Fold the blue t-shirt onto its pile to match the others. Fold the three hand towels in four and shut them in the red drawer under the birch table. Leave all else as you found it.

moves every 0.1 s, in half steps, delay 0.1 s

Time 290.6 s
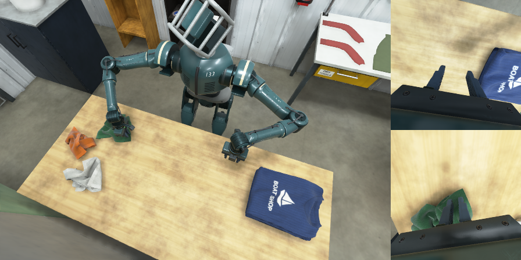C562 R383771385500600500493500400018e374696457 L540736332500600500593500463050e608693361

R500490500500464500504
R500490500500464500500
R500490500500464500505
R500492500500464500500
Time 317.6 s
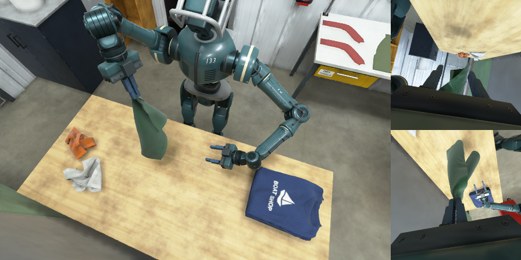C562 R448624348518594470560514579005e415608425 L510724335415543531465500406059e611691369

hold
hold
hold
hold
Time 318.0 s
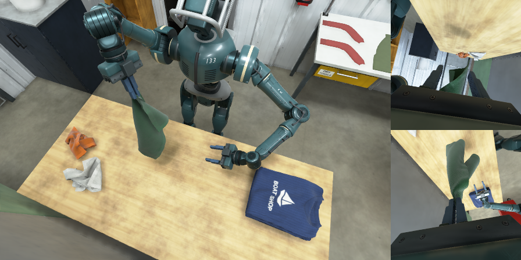C562 R448624348518594470560514579005e415608425 L510724335415543531465500406059e611691369

hold
hold
hold
hold
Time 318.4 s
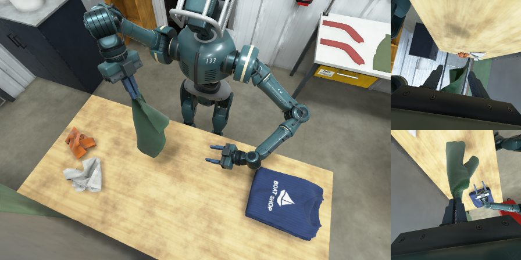C562 R448624348518594470560514579005e415608425 L510724335415543531465500406059e611691369

hold
hold
hold
hold
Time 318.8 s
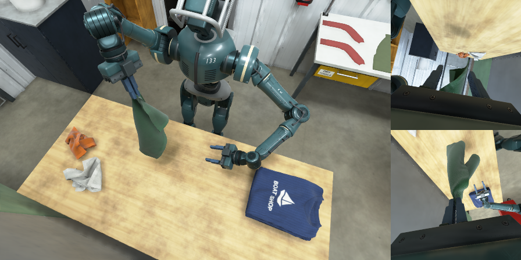C562 R448624348518594470560514579005e415608425 L510724335415543531465500406059e611691369

hold
hold
hold
hold
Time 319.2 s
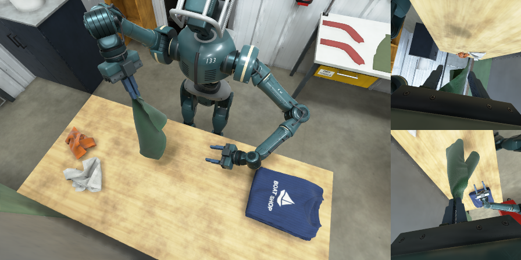C562 R448624348518594470560514579005e415608425 L510724335415543531465500406059e611691369

hold
hold
hold
hold
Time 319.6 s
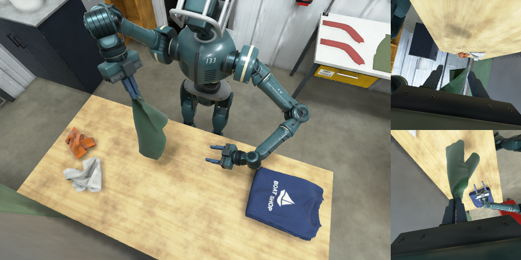C562 R448624348518594470560514579005e415608425 L510724335415543531465500406059e611691369

hold
hold
hold
hold
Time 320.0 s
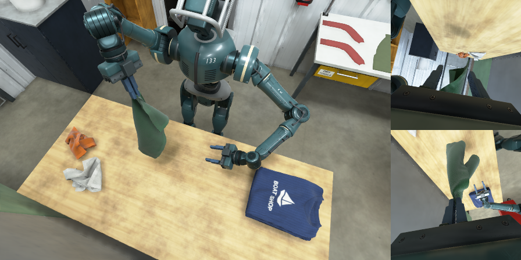C562 R448624348518594470560514579005e415608425 L510724335415543531465500406059e611691369

hold
hold
hold
hold
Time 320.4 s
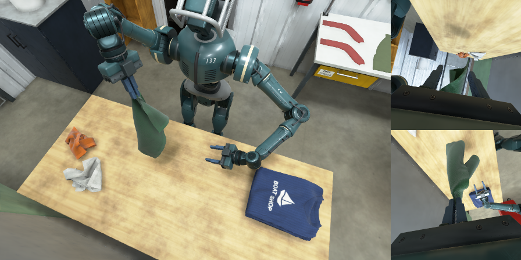C562 R448624348518594470560514579005e415608425 L510724335415543531465500406059e611691369

hold
L491498504502500504500
L481498506502500505500
L467496510504498509500
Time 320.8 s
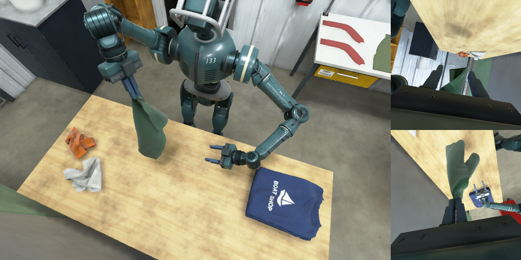C562 R448624348518594470560514579005e415608425 L509723335415541532465500406059e611691369

L457494511505496511500
L446494516505496515500
L439492516506496517500e476524491
L439492516506494517500
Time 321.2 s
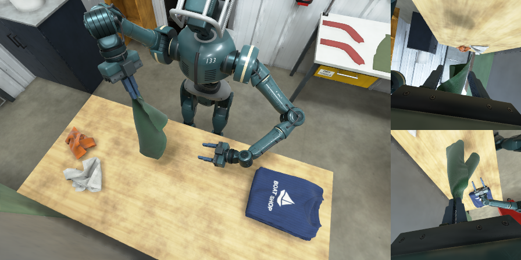C562 R448624348518594470560514579005e415608425 L499722338411532531467500406059e607695368

L438490517506494517500
L438492519506494519500
L438492519506496519500
L438492519506496517500
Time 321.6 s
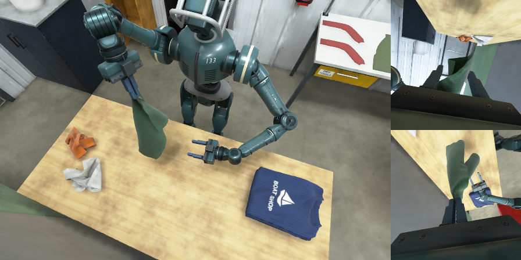C562 R448624348518594470560514579005e415608425 L486721342406519528471500404059e601702366

L439492516504496514500e463528495
L439494516504496514500e463526495
L441494516504496514500
L446496518503496512500
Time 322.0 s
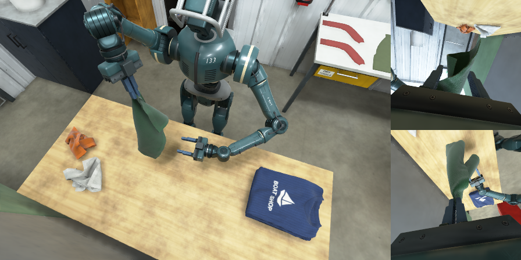C562 R448624348517594470560514579005e414608425 L473719345404507526473500404059e593709366

L456496513502496510500
L466496511501498508500
L475498507
L488498503501498502500
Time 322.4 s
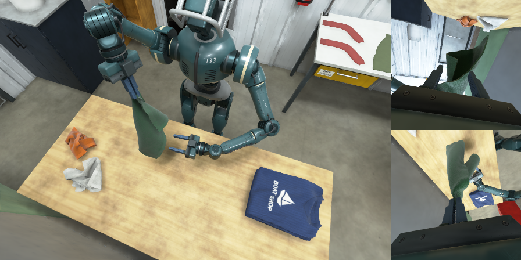C562 R448624348518594470560514579005e415608425 L464718348403500525475500403059e586715366

hold
hold
hold
hold
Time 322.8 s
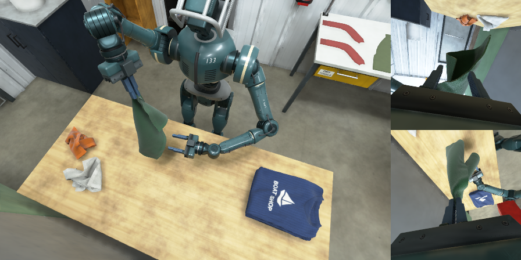C562 R448624348518594470560514579005e415608425 L463718348403500524476500403059e584716366

hold
L494500501500502500500
L486500504500504500500
L476498506500506500500
L473498508500506500496
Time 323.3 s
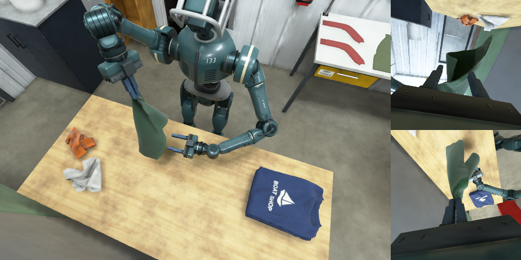C562 R448624348518594470560514579005e415608425 L462718349403500525475500403059e583716366

L466498511500508500500e468496484
L462500513500508500500
L460498514500508500500
L461498515499508498497
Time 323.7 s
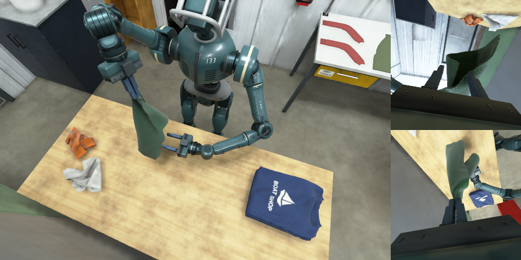C562 R448624348518594470560514579005e415609425 L455718351405499531469500405055e576716363

L462496513499508498500
L462496513500508500500
L465496514500506500500
L469496514500504500500
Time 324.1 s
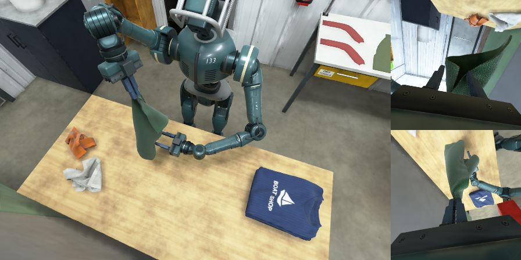C562 R448624348517594470560514579005e415609425 L446717354407500536464500407052e567716361

L478496510500504500500
L485498505500502500497
L492498501
hold
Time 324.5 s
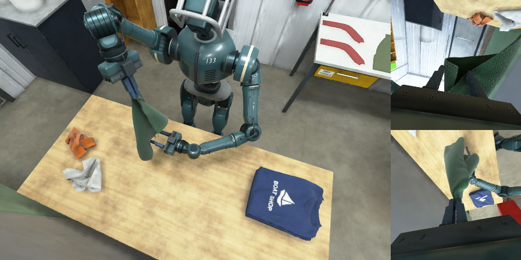C562 R448624348518594470560514579005e415609425 L441716356408500539461500408050e562716360

hold
hold
hold
hold
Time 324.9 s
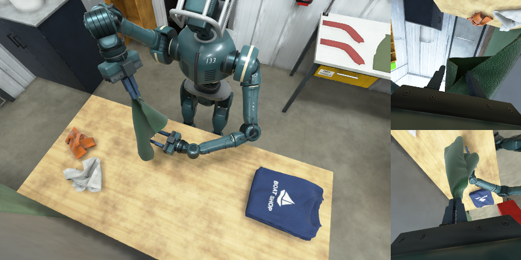C562 R448624348518594470560514579005e415609425 L441716356408500539461500408049e562716360

hold
hold
hold
hold
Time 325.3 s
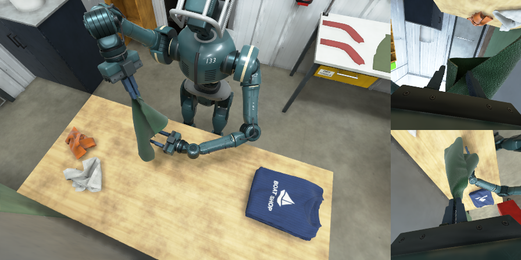C562 R448624348518594470560514579005e415609425 L441716356408500539461500408049e562716360

hold
hold
hold
hold
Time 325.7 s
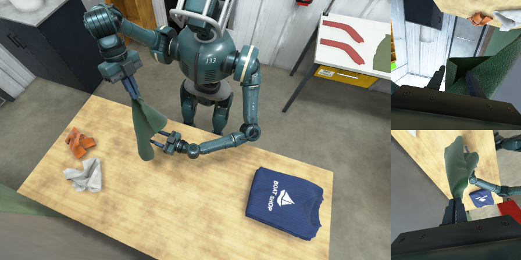C562 R448624348518594470560514579005e415609425 L441716356408500539461500408049e562716360

hold
hold
hold
hold
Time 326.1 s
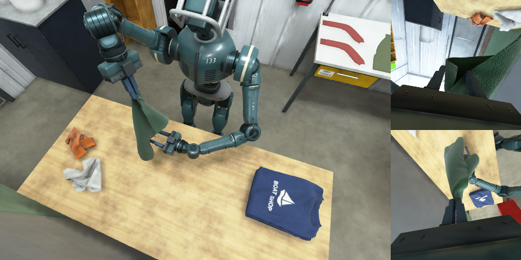C562 R448624348518594470560514579005e415609425 L441716356408500539461500408049e562716360

hold
hold
hold
hold
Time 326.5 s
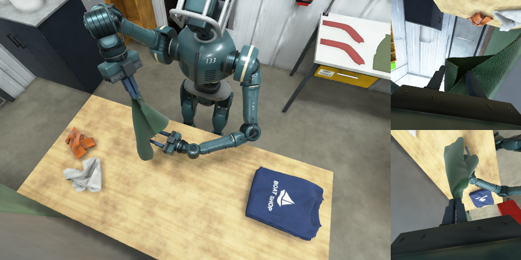C562 R448624348518594470560514579005e415609425 L441716356408500539461500408049e562716360

hold
hold
L494500507500506500493
L490500511500512500486e481492493
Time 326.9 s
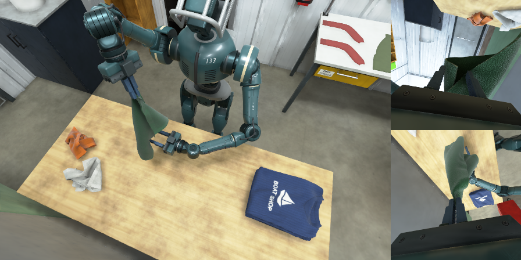C562 R448624348518594470560514579005e415609425 L441716356408500539461500408049e562716360

L487502515500514500500e476490491
L488502512500512500488e478492495
L488500512500512500500e475496498
L490500511500512500500
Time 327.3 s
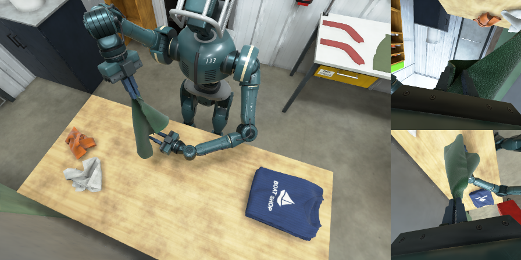C562 R448624348518594470560514579005e415609425 L438717359412500548452500412028e557714359

L494502507
hold
L500500500
hold
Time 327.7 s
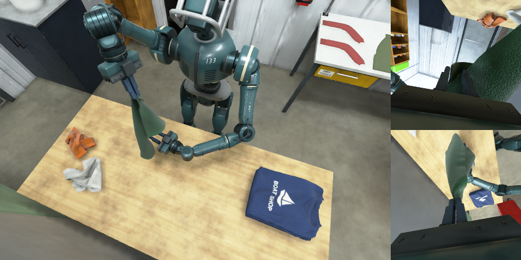C562 R448624348518594470560514579005e415609425 L437717360414500551449500414028e554714359

hold
hold
hold
hold
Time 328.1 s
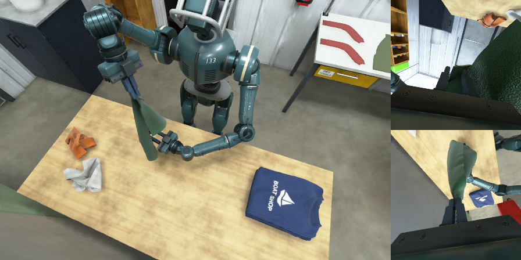C562 R448624348518594470560514579005e415609425 L437717360414500551449500414028e554714359

hold
hold
hold
hold
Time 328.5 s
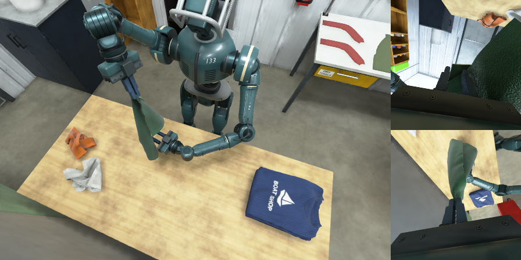C562 R448624348518594470560514579005e415609425 L437717360414500551449500414028e554714359

hold
hold
hold
hold
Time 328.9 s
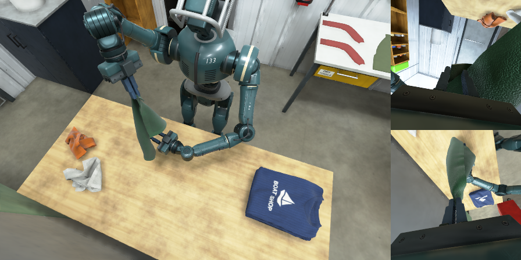C562 R448624348518594470560514579005e415609425 L437717360414500551449500414028e554714359

hold
hold
hold
hold
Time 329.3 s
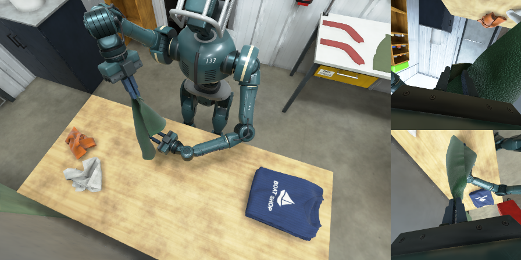C562 R448624348518594470560514579005e415609425 L437717360414500551449500414028e554714359

hold
hold
hold
hold
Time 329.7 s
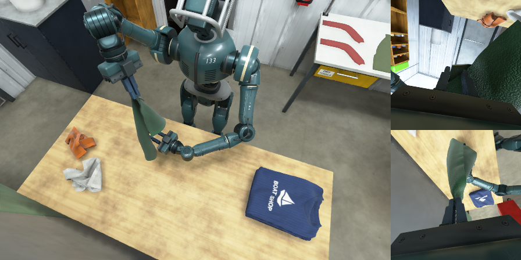C562 R448624348518594470560514579005e415609425 L437717360414500551449500414028e554714359

hold
hold
hold
hold
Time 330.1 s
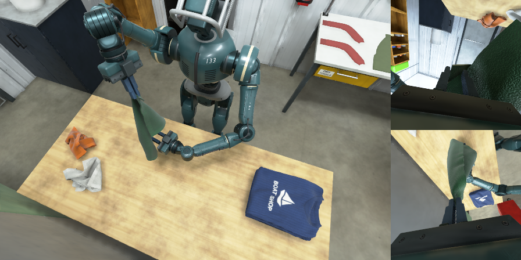C562 R448624348518594470560514579005e415609425 L437717360414500551449500414028e554714359

hold
hold
hold
hold
